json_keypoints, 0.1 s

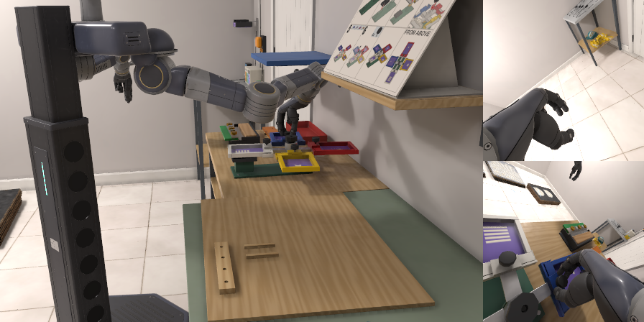R 553 -317 107, 0 0 -100, 18 98 0, 22, tips 15 28 124, 24 64 125, 6 65 125, -10 40 66, -22 39 59. L 468 493 154, -1 0 -100, -58 -82 1, 34, tips 15 -22 124, 24 -71 125, 6 -71 125, -10 -41 66, -21 -39 60. Base. Camera -731 -1259 517, 71 64 -31, 67 -75 -2
{"right": {"points": [553.3, -317.0, 227.2, 549.0, -337.3, 107.2, 556.6, -296.2, 107.2], "thumb": [15.4, 27.9, 124.4], "index": [24.0, 64.3, 125.4], "middle": [6.4, 65.1, 125.4], "ring": [-9.8, 40.1, 65.9], "little": [-21.6, 39.4, 59.2]}, "left": {"points": [469.3, 493.2, 273.7, 452.7, 470.8, 153.9, 483.8, 514.9, 153.5], "thumb": [15.2, -22.2, 124.4], "index": [24.0, -71.1, 125.0], "middle": [6.3, -71.3, 125.1], "ring": [-9.6, -40.6, 66.4], "little": [-21.4, -38.8, 59.7]}, "base": [0.0, 0.0, 0.000]}

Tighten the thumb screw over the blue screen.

{"right": {"points": [552.0, -317.3, 227.6, 548.9, -330.1, 107.6, 553.6, -304.5, 107.6], "thumb": [15.4, 34.0, 123.4], "index": [23.0, 61.3, 124.4], "middle": [6.4, 62.2, 124.4], "ring": [-10.1, 40.1, 65.4], "little": [-20.6, 39.4, 58.2]}, "left": {"points": [467.8, 492.9, 274.5, 451.3, 470.3, 154.7, 482.5, 514.6, 154.3], "thumb": [14.6, -21.6, 124.4], "middle": [5.8, -71.0, 125.0], "ring": [-9.6, -40.6, 65.8], "little": [-21.2, -38.7, 59.7]}}
